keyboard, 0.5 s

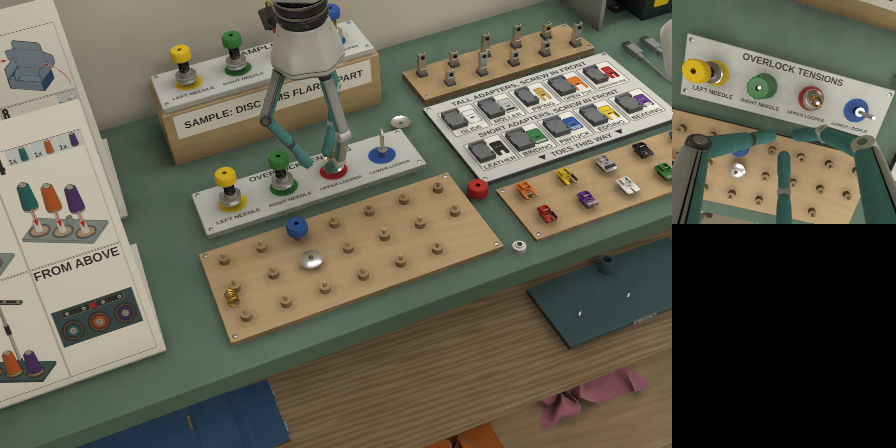R -78 656 790, 0 100 0, 99 0 10, 21, tips 0 -17 199, 15 9 200, -15 8 199. Base. Camera 732, -6 70 71, 100 9 0

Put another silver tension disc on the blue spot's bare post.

> a7 f23 s45
